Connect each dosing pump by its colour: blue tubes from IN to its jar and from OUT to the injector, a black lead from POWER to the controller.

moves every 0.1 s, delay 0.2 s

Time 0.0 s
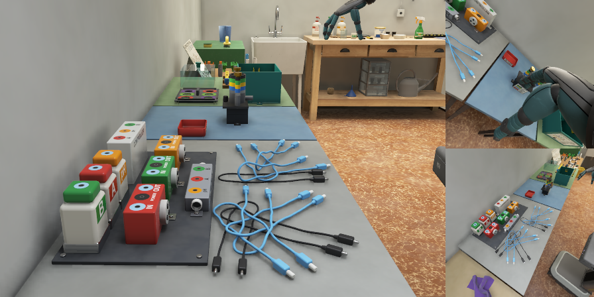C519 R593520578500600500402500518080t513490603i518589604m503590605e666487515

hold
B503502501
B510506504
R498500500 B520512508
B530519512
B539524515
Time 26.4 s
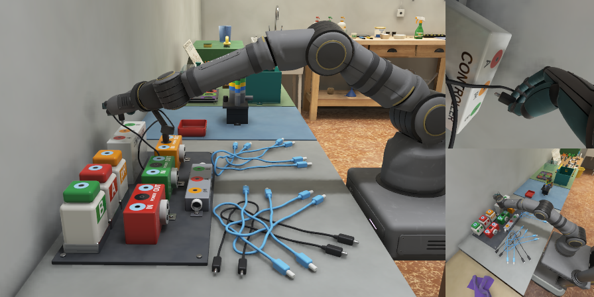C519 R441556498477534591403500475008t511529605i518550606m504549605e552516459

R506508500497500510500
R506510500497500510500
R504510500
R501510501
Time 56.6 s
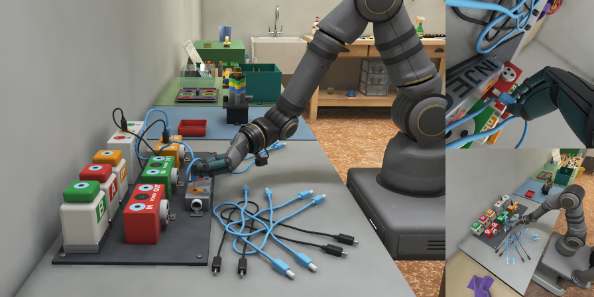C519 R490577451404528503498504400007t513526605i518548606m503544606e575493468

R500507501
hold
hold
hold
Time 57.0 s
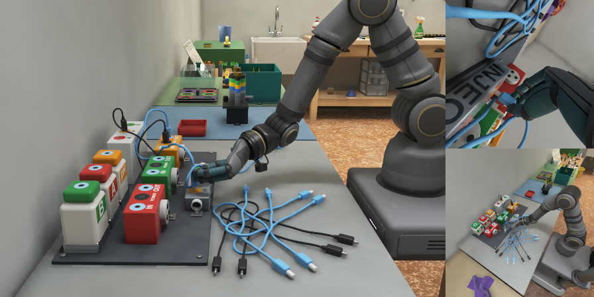C519 R490579451404527503498505400007t513526604i518547606m503544606e573495468

R500502501
hold
hold
hold
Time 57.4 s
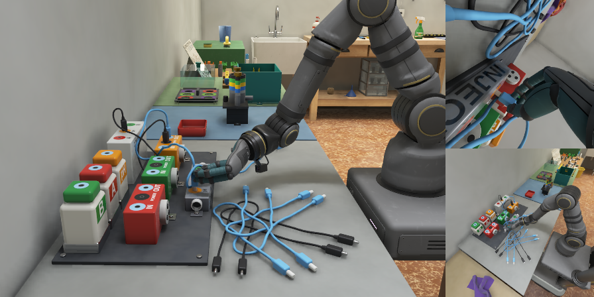C519 R490579451404527503498505400007t513526604i518548606m503544606e573495468

R499505501
R498509500t503524491i498483493m501492496
R498514501t503528488i498481491m502491495
R498517503
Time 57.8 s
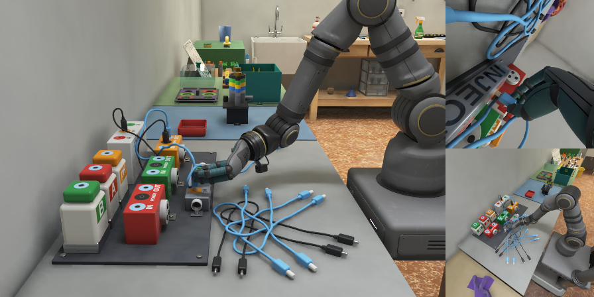C519 R490580451404527503498505400007t512526604i519547606m502544606e572495468

R498519505t504529488m501490495
R499522506
R500521506
R500519506i497480491
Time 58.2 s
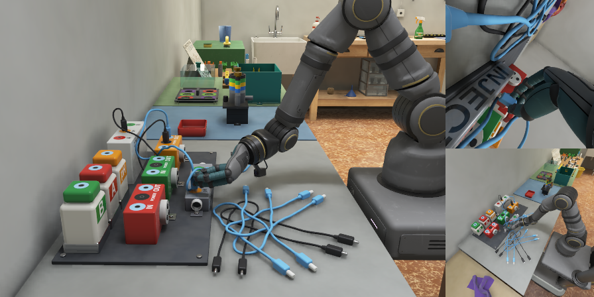C519 R490581451403524502499504400006t509527604i519547606m502545606e569497468

R500517505
R497501501500500500500
R497501500
hold
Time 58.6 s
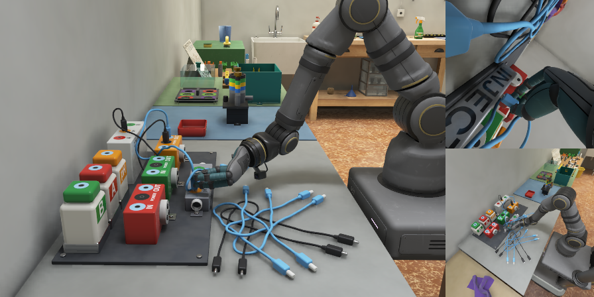C519 R490582451403523502499503400006t508528604i517548606m500546606e568498469

hold
Rt507529488i499478490m503488494
hold
R498501501
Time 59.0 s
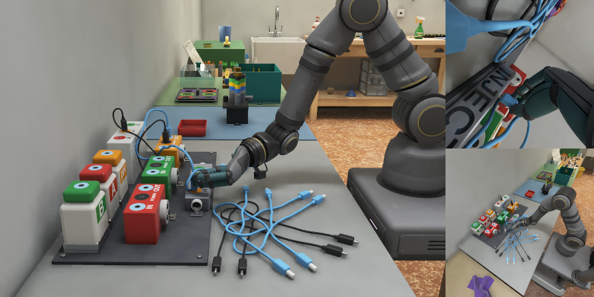C519 R490582451403523502499503400006t509527604i517547606m501545606e569497469

R499500501
hold
R499500501500501498500
R498501501501501495500
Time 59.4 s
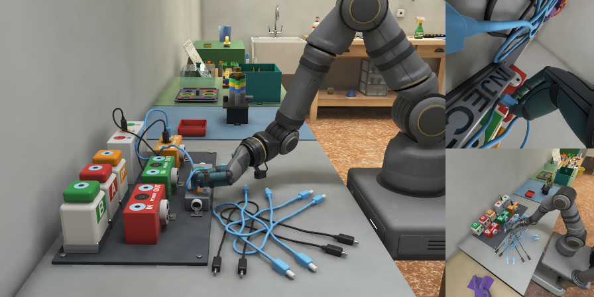C519 R490582451403523502499503400006t509527605i517547606m501544606e569497469

R498500501501501495500
R498499501
R498499501
hold
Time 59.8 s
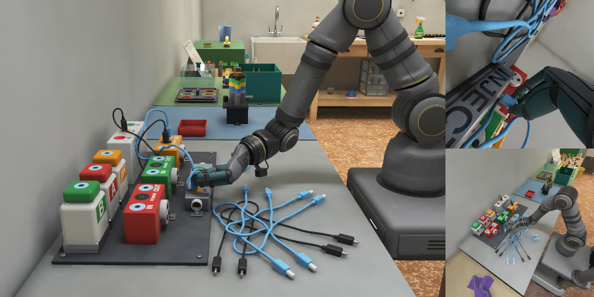C519 R490581451404527503498504400006t509527605i517547606m501544606e571496468

hold
Rt506531487i499478490m503489494
Rt506527489i499481492m503491495
Rt504514496i500494497m502499498
Rt503500499i500506499m502511500
Rt502495500i499510499m501512500
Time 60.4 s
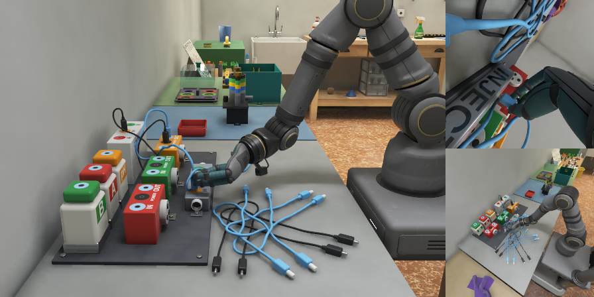C519 R490581451404528503498504400007t510526605i519547607m502544606e571496468

Rt503494500i500510499m501513500
Rt502494499i500507499m502510499
Rt501497500i500502500
Rt500499500m501503500
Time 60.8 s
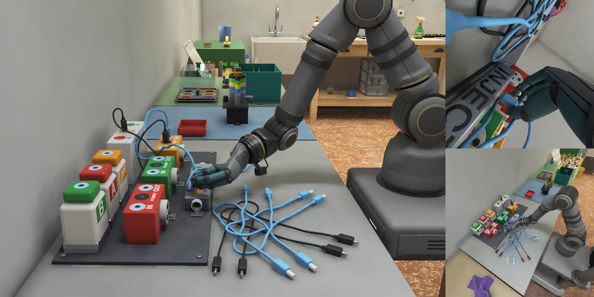C519 R489581451404528503498505400023t513522605i518557605m503557605e571496468

Rt500501500m500499500
Rm499497501
R500498502498501497500
R501495503496503493500
R501494504495504492500
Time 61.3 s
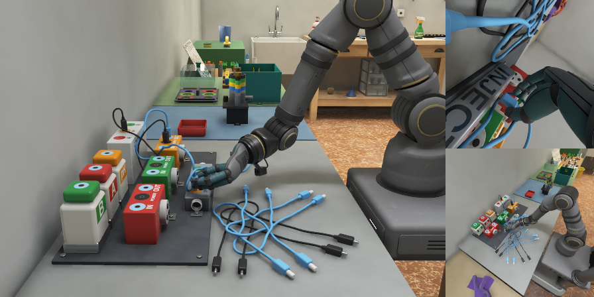C519 R489581451404528503498504400024t513521604i518557605m504559605e571496468

hold
R500497502
hold
hold
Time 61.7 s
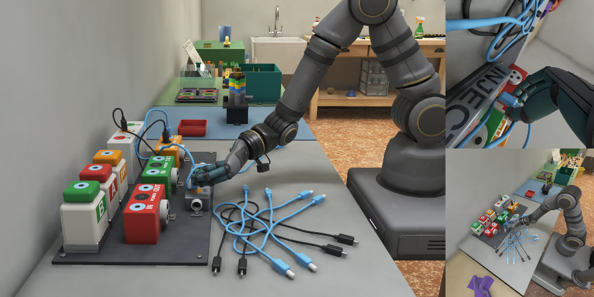C519 R490580452406535505495501400023t513521604i518557605m503557605e574494468

hold
Rt499499500i500499500m500499500
R500500500t499504500i500495500m500495500
hold
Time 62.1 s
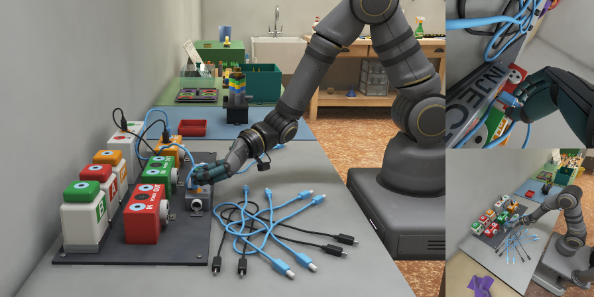C519 R490580452407535505494500400023t513521604i518557605m503557605e574494468

Rt500504500i500494500m500494500
Rt500504500i500494500m500494500
Ri500494500m500494500
Rt500504501i500497500m500494500
